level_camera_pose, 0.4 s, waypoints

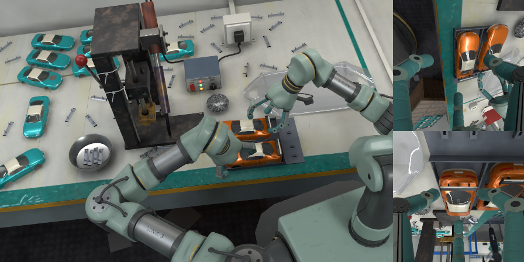R 86 1120 901, -50 87 -3, -37 -25 -90, 69, tips 0 -42 147, 37 21 147, -36 21 147. L -17 1053 725, 19 91 38, -58 -21 79, 87, tips 0 52 147, 45 -26 147, -44 -26 146. Base. Camera 1192, -9 79 61, 99 11 0
R521780475450587497463475410069t500500500i500500500m500500500 L496763431519591538442479579087t500500500i500500500m500500500 B500500500

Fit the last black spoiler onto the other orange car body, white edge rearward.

R523780475450587497463475410044t500513499i487492498m514492498 L496763431519591538442480579087i501499500
